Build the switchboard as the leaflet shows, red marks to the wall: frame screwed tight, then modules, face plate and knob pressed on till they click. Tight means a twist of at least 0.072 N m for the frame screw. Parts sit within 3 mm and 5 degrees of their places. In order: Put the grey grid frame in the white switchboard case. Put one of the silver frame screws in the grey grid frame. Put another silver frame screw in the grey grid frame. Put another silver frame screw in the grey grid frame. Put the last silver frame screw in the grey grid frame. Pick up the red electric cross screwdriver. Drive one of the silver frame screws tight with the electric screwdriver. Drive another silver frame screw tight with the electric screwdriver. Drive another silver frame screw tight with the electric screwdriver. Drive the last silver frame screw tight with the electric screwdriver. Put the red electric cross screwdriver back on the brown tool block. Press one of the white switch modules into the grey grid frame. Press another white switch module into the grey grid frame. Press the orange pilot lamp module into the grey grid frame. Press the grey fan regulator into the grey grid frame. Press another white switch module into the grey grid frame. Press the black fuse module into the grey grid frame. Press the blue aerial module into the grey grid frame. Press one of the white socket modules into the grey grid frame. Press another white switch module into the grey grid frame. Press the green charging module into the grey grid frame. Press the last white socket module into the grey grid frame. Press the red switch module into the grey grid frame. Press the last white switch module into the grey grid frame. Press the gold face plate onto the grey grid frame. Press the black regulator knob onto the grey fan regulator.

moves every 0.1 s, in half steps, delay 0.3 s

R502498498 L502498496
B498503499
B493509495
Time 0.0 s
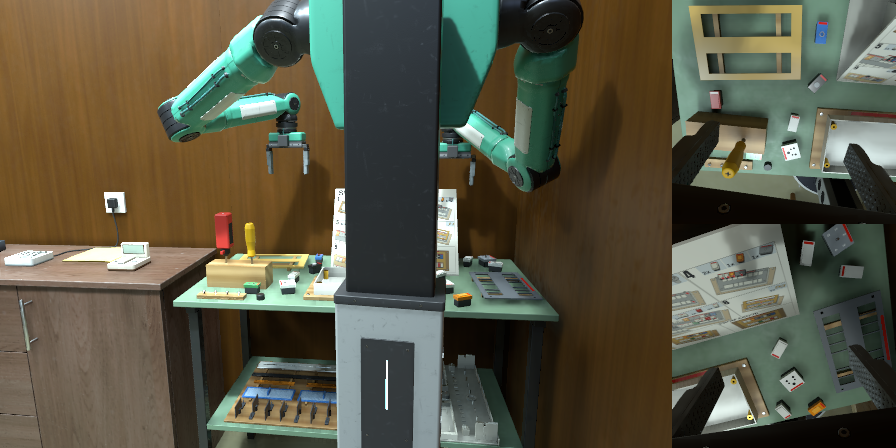C511 R590542610500600500597500475110e619522529 L459531620500600500597500476110e398489549

B487519490
B481528485
B475537481
B470544478
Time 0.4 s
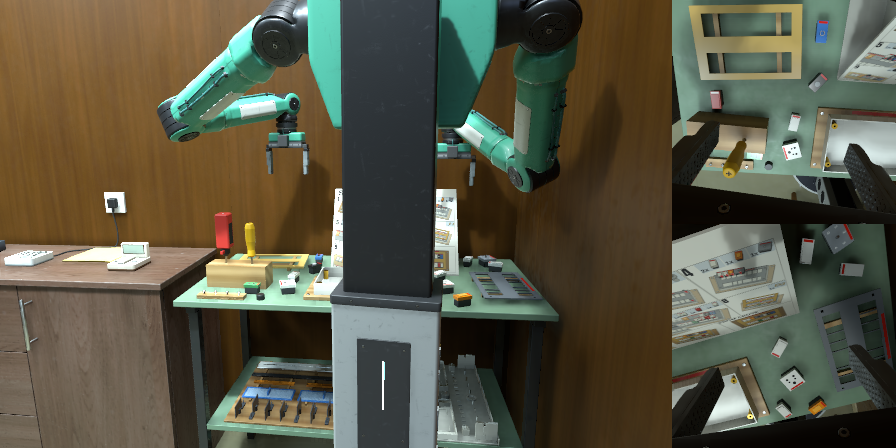C511 R588542608500600499597500474110e616522526 L458531619500600500597500475110e395489549

B466550475
R498498498 L498498500 B464554472
B462557470
B461558471
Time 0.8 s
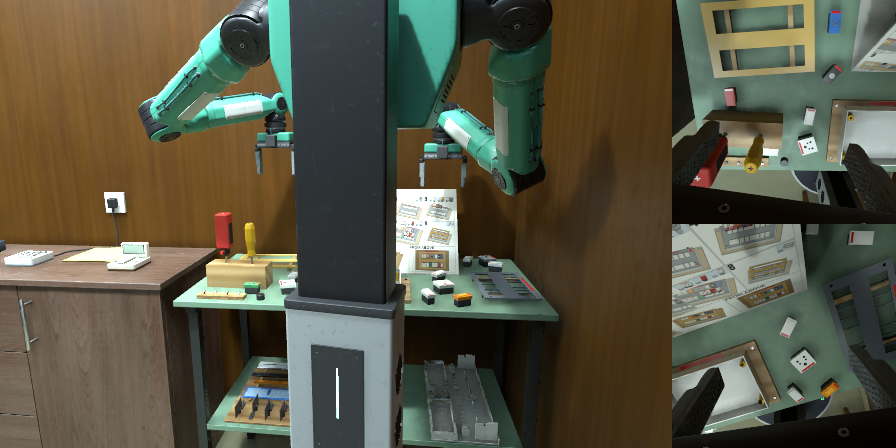C511 R576542597500600500595500468110e600522514 L446531616500600500595500469110e380489550

B462556472
B464553473
B468548475
B472541479
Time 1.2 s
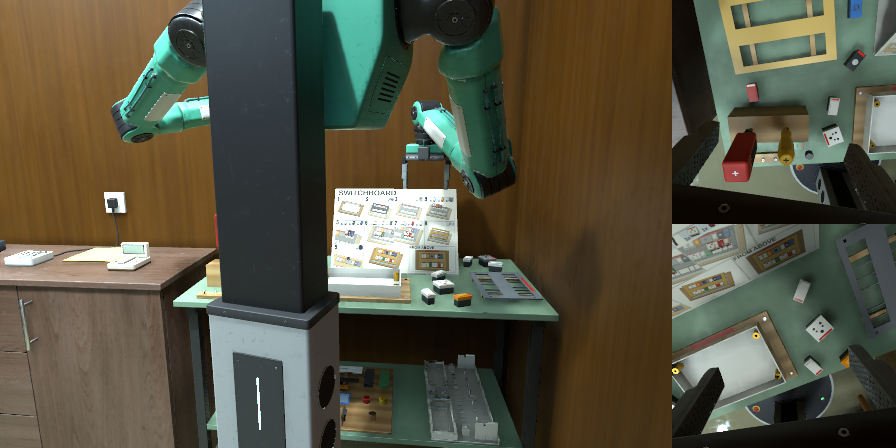C511 R560542583500600500592500460110e576522498 L432531613500600500592500461110e361489553

B477535482
B483525487
B489516492
hold
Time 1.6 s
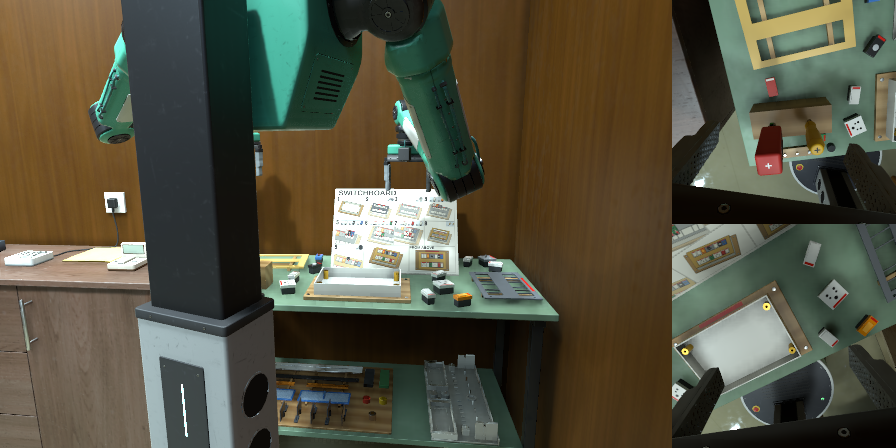C511 R547542574500600500589500455110e558522488 L422531612501600500589500455110e348489557

hold
hold
hold
hold
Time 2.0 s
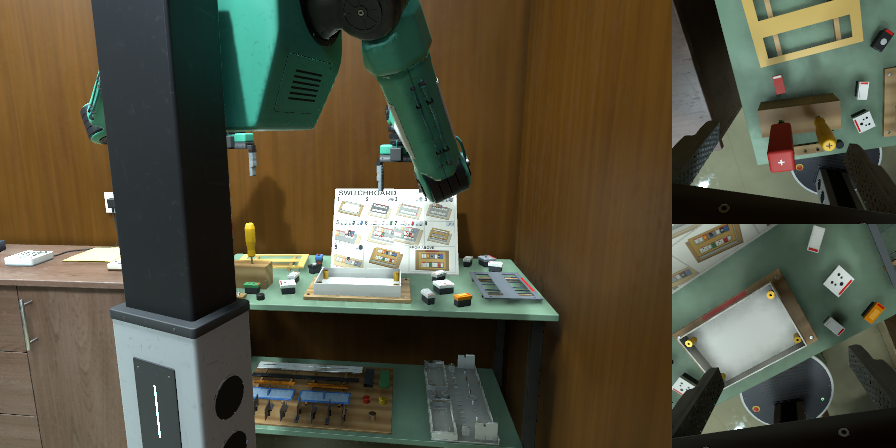C511 R545542572500600500588500453110e554522486 L420531612500600500589500454110e345489558

hold
hold
hold
hold
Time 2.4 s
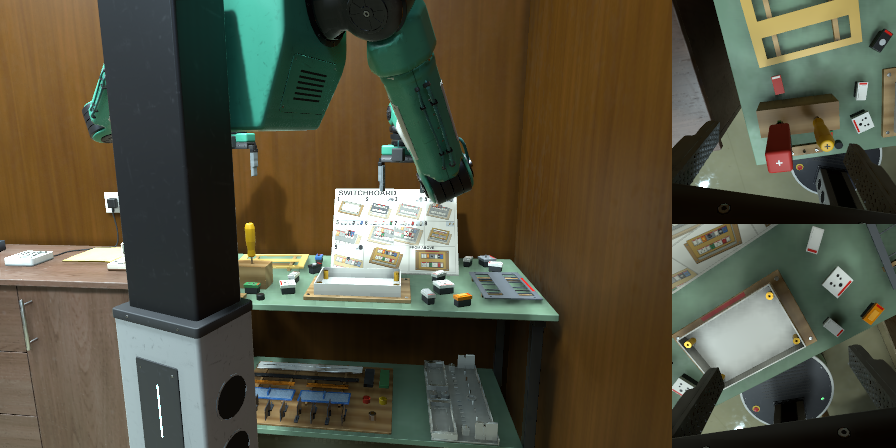C511 R544542572500600500588500453110e554522486 L419531612500600500589500454110e344489558

hold
hold
hold
hold
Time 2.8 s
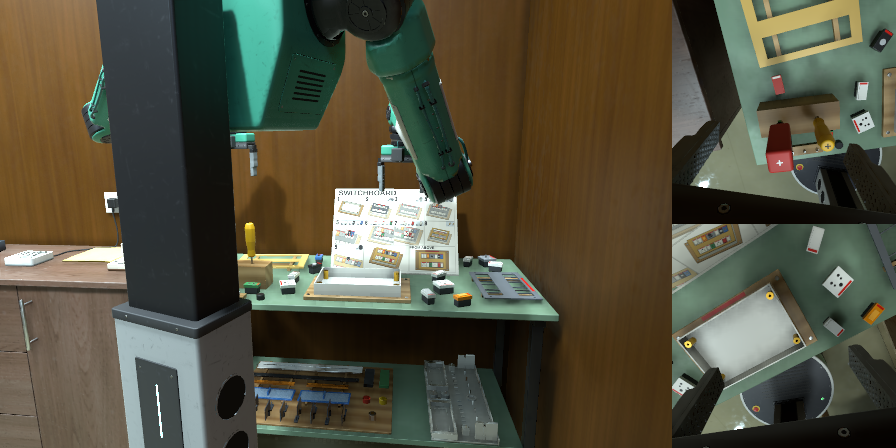C511 R545542572500600500588500453110e554522486 L420531612500600500589500454110e344489558

Re514498505 Le505508505
Re522498507 L501496498e505514505
Re525498509 Le506516507
Re527498510 Le506516507
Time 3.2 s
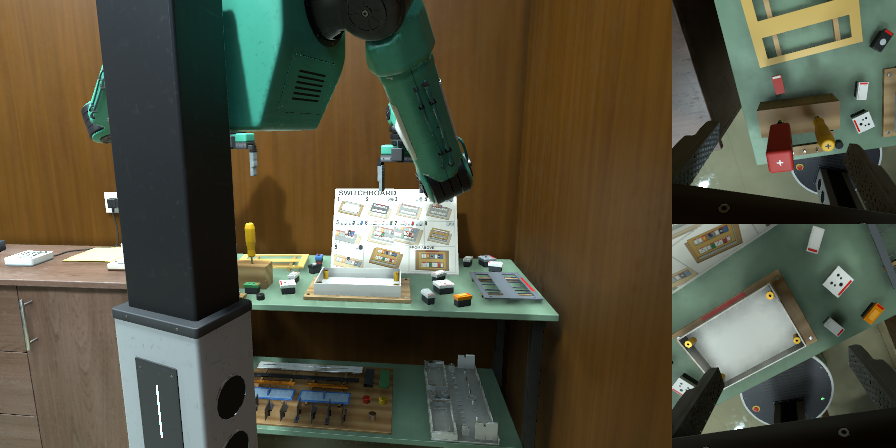C511 R544542572500600500588500453110e555522486 L420531612500600500589500454110e344489558

R501496496e529498510 Le506520507
Re531498511 L501496496e506524509
Re532498513 Le506524509
Re532500513 Le507528511
